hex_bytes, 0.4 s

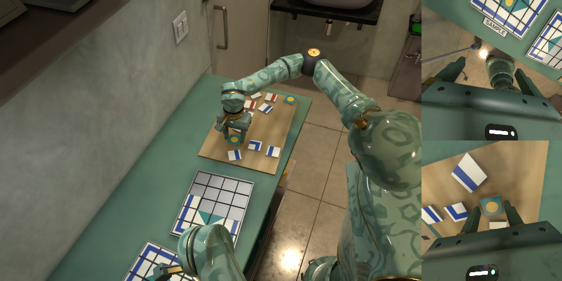R 14 921 814, 0 100 0, -93 0 37, 52. L -49 714 216, -1 100 0, 17 0 99, 110. Base. Camera 1801, -6 75 66, 100 8 0

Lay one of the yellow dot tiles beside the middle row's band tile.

7FF808812800800800A51800800800800800800000800800800
